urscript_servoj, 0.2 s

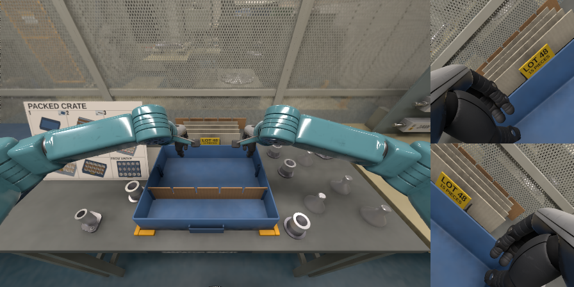R joints 85 36 -75 117 43 -91 75, 525 -116 995, 8 0 -100, 100 0 8, 16, tips 15 32 124, 24 62 126, 6 62 125. L joints 87 36 -77 117 44 -91 76, 525 116 996, 8 0 -100, -100 -1 -8, 16, tips 15 -31 125, 24 -63 125, 6 -62 125. Torso joints 287. Base. Head 0 41. Camera 160 0 1350, 75 0 -66, 0 -100 0
servoj([1.4805, 0.6279, -1.3159, 2.0460, 0.7463, -1.5873, 1.3019]) # right
rq_move(214) # right
set_thumb([0.015, 0.032, 0.124]) # right
set_index([0.024, 0.062, 0.126]) # right
set_middle([0.006, 0.062, 0.125]) # right
servoj([1.5137, 0.6286, -1.3513, 2.0432, 0.7596, -1.5818, 1.3313]) # left
rq_move(212) # left
set_thumb([0.015, -0.031, 0.125]) # left
set_index([0.024, -0.063, 0.125]) # left
set_middle([0.006, -0.062, 0.125]) # left
set_torso([0.287])
set_base([0.000, 0.000, 0.0000])
set_head([0.0007, 0.7221])

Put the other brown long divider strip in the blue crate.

servoj([1.5025, 0.5576, -1.3164, 1.7829, 0.7491, -1.4492, 1.1657]) # right
set_thumb([0.015, 0.031, 0.124]) # right
servoj([1.5328, 0.5574, -1.3520, 1.7789, 0.7632, -1.4449, 1.1936]) # left
rq_move(211) # left
set_thumb([0.015, -0.030, 0.125]) # left
set_index([0.024, -0.062, 0.125]) # left
